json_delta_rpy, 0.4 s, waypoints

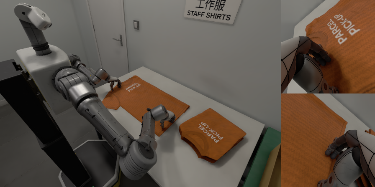R 497 -444 20, 1 0 -100, 100 1 1, 61, tips 12 12 134, 25 90 135, 7 90 135, -11 90 132. L 498 143 17, 0 0 -100, -100 0 0, 61, tips 12 -12 134, 24 -89 135, 7 -89 135, -11 -90 131. Base. Camera -52 -774 792, 53 57 -63, 72 -70 -2

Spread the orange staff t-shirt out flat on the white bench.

{"right": {"position": {"x": 0.4, "y": -0.1, "z": -2.0}, "thumb": {"thumb_x": -0.2, "thumb_y": -0.2, "thumb_z": 0.0}, "index": {"index_x": 0.0, "index_y": 0.2, "index_z": 0.0}, "middle": {"middle_x": 0.0, "middle_y": 0.2, "middle_z": 0.0}, "ring": {"ring_x": 0.0, "ring_y": 0.2, "ring_z": 0.0}}, "left": {"position": {"x": -0.5, "y": 0.0, "z": -2.8}, "rotation": {"roll": 0.0, "pitch": 0.3, "yaw": 0.0}, "thumb": {"thumb_x": -0.2, "thumb_y": -0.3, "thumb_z": 0.0}, "index": {"index_x": 1.0, "index_y": 0.0, "index_z": 1.0}, "middle": {"middle_x": 0.0, "middle_y": -0.6, "middle_z": 0.4}, "ring": {"ring_x": 0.0, "ring_y": -0.2, "ring_z": 0.0}}}
